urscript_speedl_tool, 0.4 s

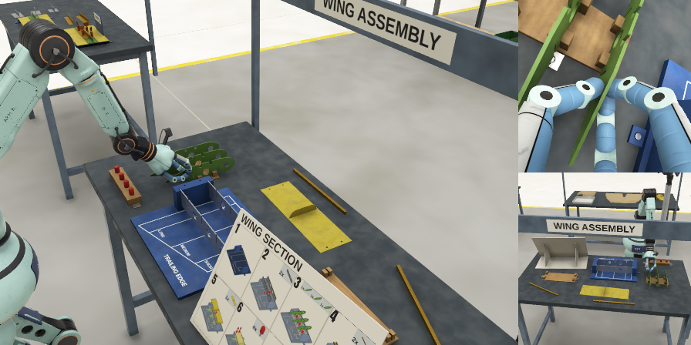R -230 892 1367, 61 70 36, 51 0 -86, 0, tips 0 -9 146, 6 4 145, -5 4 146. Base. Camera 939, 0 54 84, 100 -1 0

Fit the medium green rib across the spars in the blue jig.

speedl(in_tool([0.021, 0.001, -0.021, 0.00, 0.00, 0.00]), a=5)
rq_move(180)
set_thumb([0.000, 0.018, -0.018])
set_index([-0.020, -0.010, -0.030])
set_middle([0.020, -0.012, -0.032])
set_base([0.000, 0.000, 0.000])
